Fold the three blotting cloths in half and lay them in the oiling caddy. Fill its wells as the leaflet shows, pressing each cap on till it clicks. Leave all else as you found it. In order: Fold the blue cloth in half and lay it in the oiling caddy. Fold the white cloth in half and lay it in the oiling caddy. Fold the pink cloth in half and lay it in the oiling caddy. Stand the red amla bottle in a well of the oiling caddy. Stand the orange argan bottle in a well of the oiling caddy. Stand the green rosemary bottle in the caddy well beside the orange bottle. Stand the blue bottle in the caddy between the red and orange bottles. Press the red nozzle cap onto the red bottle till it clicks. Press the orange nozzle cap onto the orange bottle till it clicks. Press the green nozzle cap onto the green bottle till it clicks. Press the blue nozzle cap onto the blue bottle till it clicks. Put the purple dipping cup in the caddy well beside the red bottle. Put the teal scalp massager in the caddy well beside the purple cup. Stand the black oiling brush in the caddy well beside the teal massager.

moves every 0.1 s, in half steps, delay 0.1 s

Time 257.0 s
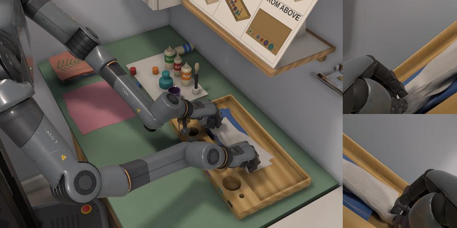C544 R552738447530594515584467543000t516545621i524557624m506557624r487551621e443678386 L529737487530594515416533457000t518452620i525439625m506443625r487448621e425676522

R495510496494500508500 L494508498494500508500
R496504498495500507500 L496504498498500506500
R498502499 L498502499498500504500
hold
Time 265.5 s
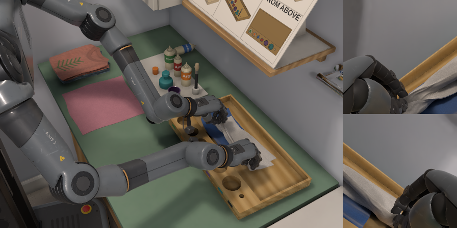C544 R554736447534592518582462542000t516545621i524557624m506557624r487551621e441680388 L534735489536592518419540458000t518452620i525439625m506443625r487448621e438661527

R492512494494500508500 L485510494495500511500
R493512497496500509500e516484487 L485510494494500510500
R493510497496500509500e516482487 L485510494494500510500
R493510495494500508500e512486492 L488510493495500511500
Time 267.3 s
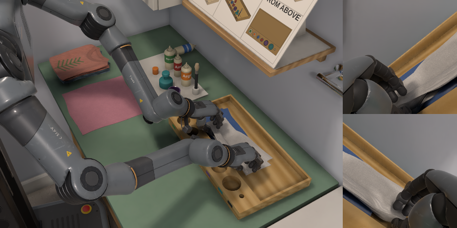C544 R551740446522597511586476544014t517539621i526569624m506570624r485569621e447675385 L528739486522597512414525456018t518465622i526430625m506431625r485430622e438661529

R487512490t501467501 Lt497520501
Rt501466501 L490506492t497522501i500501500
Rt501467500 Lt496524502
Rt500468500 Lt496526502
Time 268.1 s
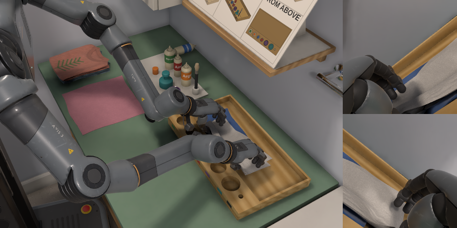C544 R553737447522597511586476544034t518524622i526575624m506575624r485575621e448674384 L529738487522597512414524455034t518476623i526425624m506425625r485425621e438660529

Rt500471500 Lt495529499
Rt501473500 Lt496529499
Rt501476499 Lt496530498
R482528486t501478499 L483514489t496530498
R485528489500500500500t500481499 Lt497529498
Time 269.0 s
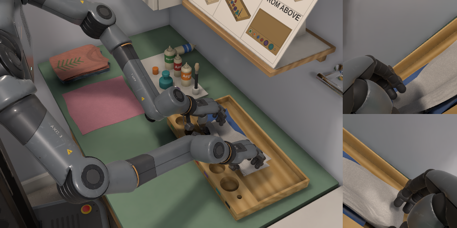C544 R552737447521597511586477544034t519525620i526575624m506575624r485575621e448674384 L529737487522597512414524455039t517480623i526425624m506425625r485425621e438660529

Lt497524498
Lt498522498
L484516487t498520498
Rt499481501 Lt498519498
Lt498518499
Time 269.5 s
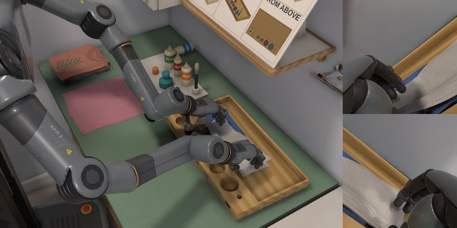C544 R552737447521597511586477544033t519526620i526575624m506575624r485575621e448674384 L529737487522597512414524455038t517479623i526425624m506425625r485425621e438660529

Rt499481501 Lt498517499
Lt499516500
hold
hold
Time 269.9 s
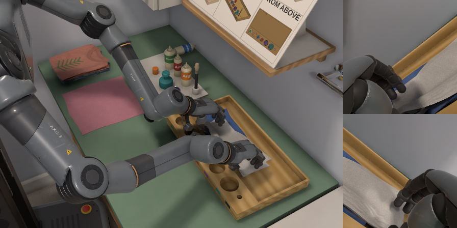C544 R551737447521597511586476544032t519526619i526575624m506575624r485575621e448674384 L528738487521597511414524455034t518475620i526425624m506425625r485425621e438661529

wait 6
Rt499481501
hold
hold
Rt498481502
Lt499518501
hold
hold
hold
Rt499481501
hold
Rt500481501
Rt500481502
hold
hold
R491524490 L492510492
R493520491 L496506494
R495516491 L499502493
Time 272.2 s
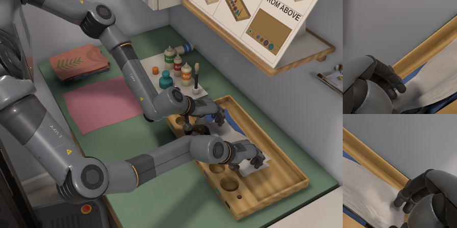C544 R552737447521597511586477544033t518526620i526575624m506575624r485575621e448674384 L528738487521597511414524455035t518476620i526425624m506425625r485425621e438661530

R496510494 L498496495
R498502495 L498490495
R498492495 L501486498
R499484497 L503480499t499507500
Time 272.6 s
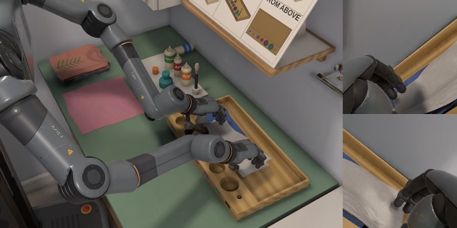C544 R552736447521597511587477544039t519520620i526575624m506575624r485575621e448673384 L529736487521597511414524456044t517486621i526425624m506425625r485425621e438660530

R500478500t498490500 L503472499t499504500
R504470502t498494500 L504468502t500494502e507480514
R505466504t499501500 L505466504t500491502
R503466503t500508502 L501468503t500491502
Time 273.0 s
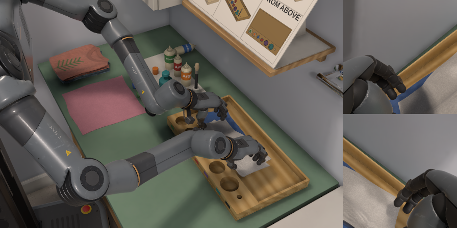C544 R553731446521597511587476544050t517509621i526575624m506575624r485575621e448672382 L530729486522597511413524456047t517489622i526425624m506425625r485425621e440657533

R501468503t500509502 L499470502t500495501
R500472500t500507502 L497472501
R498478499 L499478497
R496484498 L499486497
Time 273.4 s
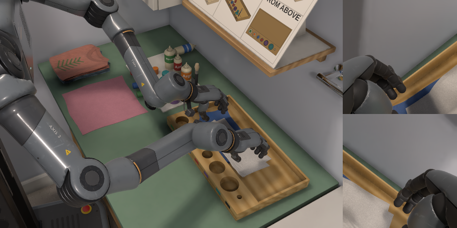C544 R553724447521597511586476544041t517517623i526575624m506575624r485575621e449669380 L530723487522597511414524456041t517482623i526425624m506425625r485425621e440654536

R499492497 L498492499
R499496497 L499496497
hold
hold
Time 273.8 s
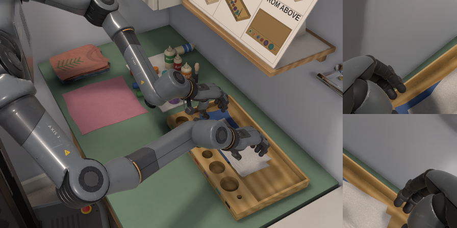C544 R553722447521597511586476544040t517519623i526575624m506575624r485575621e449669378 L530721487521597512414524456041t517482623i526425624m506425625r485425621e441654537

hold
Le496508500
L498502499e482534497
Le470554490
Le464558483
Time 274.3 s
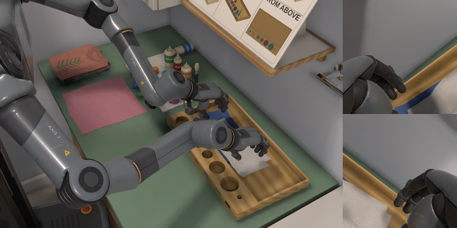C544 R552723447521597511586476544040t517519623i526575624m506575624r485575621e449669378 L530721486521597511414524456040t517482623i526425624m506425625r485425621e439657536

R500500500 L500502500e462556476
L497504501500500500500e462554471
Le462548465
L498502499e464542461
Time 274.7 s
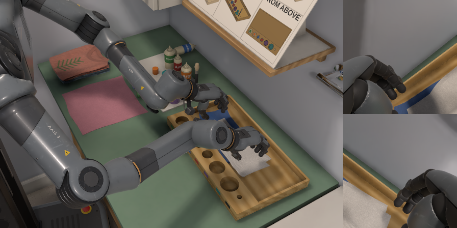C544 R552723446521597511586476544040t517519623i526575624m506575624r485575621e449669378 L530721486521597511413524456040t517482623i526425624m506425625r485425621e431669531

Le466536458
L498502499e478524469
hold
hold
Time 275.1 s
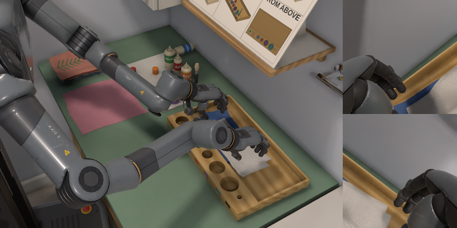C544 R552723446521597511586476544040t517519623i526575624m506575624r485575621e449669378 L530721486521597511414524456040t517482623i526425624m506425625r485425621e424677523

R499500502t500498500i500501500m500501500r500501500 L499500502t500501500i500499500m500499500r500498500
R488496502t500493500i501507500m500507500r499507500 L493498506500500500500t500507500i501493500m500493500r499493500
R475492503499500502500t500487500i501513500m500512500r499512500 L487494512499500502500t500512500i501488500m500488500r499488500
R460486503t500483500i502517500m500516500r499516500 L478490517t500516500i502484500m500484500r499484500
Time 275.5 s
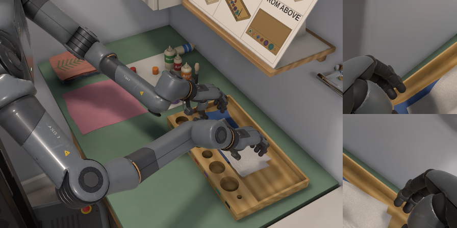C544 R552722447521597511586476544044t517517623i526576624m506577624r485577621e449669378 L529721487521597511414524456043t517483623i526424624m506423625r485423621e424677524

R448484507498500504500t500483500i502516500m500517500r499515500 L471488523498500504500t500517500i502484500m500483500r499484500
R435482510498500506500i501511500r499511500 L465484533498500504500i501488500r499488500e475512539
R426480513 L459482537498500504500e477506555
R422480516498500506500t500498500r500503500 L457484536498500506500e476506553
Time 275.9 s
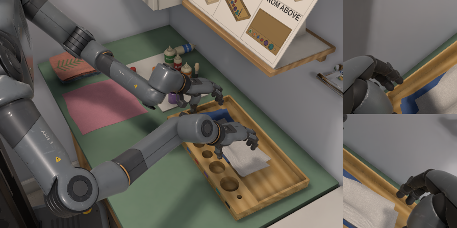C544 R542719448519598510587478544079t517499624i528594625m506594624r483594621e443669373 L524719491520598510413522455078t517500624i528406625m506406625r483406621e419680530

R423484520498500506500e475498477 L457488536497500507500e467514534
R424488523498498506500 L457490536498498506500e460516524
R425492523498498506500 L459492537498498506500
R427496526498500506500 L459496537498500506500
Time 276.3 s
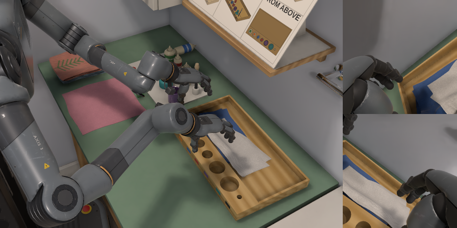C544 R525716452516598508588482545086t517495623i528598625m506598624r483598621e437670368 L514716500516598508413518455086t517504623i528402625m506402625r483402621e411683540

R427500530498500506500 L459498537498500506500
R430502534496498505500 L458500539
R429504536 L458500539498500506500
R428508538498500504500 L456500538498500506500
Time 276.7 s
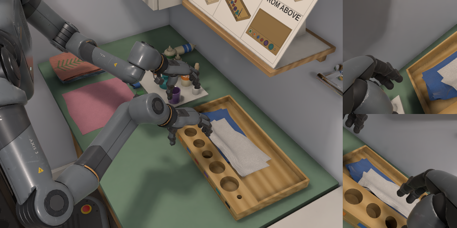C544 R507715459512599506588486546086t517496623i528598625m506598624r483598621e431673368 L504715509513599506412514454086t517504623i528402625m506402625r483402621e402685546

R428510539498500506500 L458500539498498504500
R429510542 L458502539498498506500e461498532
R434510540498500504500 L461500536498500506500
R460508524 L476500521
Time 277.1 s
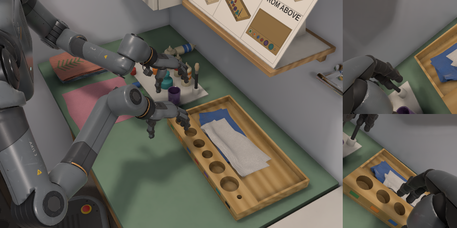C544 R491717467510599505588489546086t517496623i528598625m506598624r483598621e426679372 L494715518509600505412510454086t517504623i528402625m506402625r483402621e393685553

L493500506
hold
hold
hold
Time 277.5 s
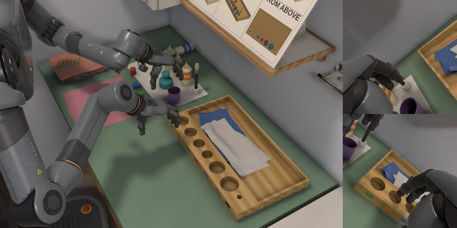C544 R485718471509600504588490546086t517496623i528598625m506598624r483598621e424681374 L491715521508600504412509454086t517504623i528402625m506402625r483402621e390685555

hold
R469506522499498502500e498508510 L482500517499500502500
R440512540498498504500e491520527 L466500529498500504500
R431514547498500504500e484526534 L461500536498500504500
